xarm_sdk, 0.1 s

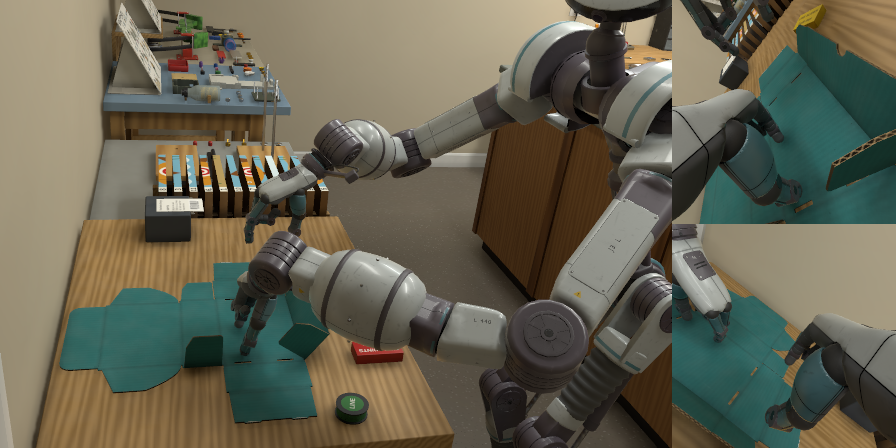R 710 -151 931, 17 3 -99, 97 16 17, 47, tips 21 12 153, 21 104 155, 8 54 92. L 789 55 828, 26 0 -97, -2 100 0, 43, tips 21 -14 153, 21 -101 154, 8 -54 93. Base. Camera 949 1169 1610, -25 -87 -43, -97 24 9
right.set_servo_cartesian([709.8, -150.9, 930.9, 170.2, -0.3, 99.2])
right.set_gripper_position(334)
right.move_thumb(21.0, 11.8, 153.1)
right.move_index(21.5, 104.2, 154.5)
right.move_middle(8.3, 54.0, 92.5)
left.set_servo_cartesian([788.7, 54.5, 827.6, -179.8, 15.1, -178.7])
left.set_gripper_position(307)
left.move_thumb(21.3, -14.2, 152.9)
left.move_index(21.3, -101.1, 154.5)
left.move_middle(8.4, -54.0, 92.8)
base.move(0.0, 0.0, 0.0)

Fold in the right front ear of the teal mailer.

right.set_servo_cartesian([709.7, -150.7, 930.7, 170.2, -0.3, 99.2])
right.set_gripper_position(333)
right.move_thumb(21.4, 12.1, 153.4)
right.move_index(21.4, 104.1, 154.4)
right.move_middle(8.3, 54.0, 91.7)
left.set_servo_cartesian([788.7, 54.4, 820.0, -179.8, 15.1, -178.7])
left.set_gripper_position(305)
left.move_thumb(21.2, -14.4, 153.0)
left.move_index(21.1, -101.8, 154.5)
left.move_middle(8.4, -54.0, 92.9)
base.move(-0.1, 0.0, 0.0)
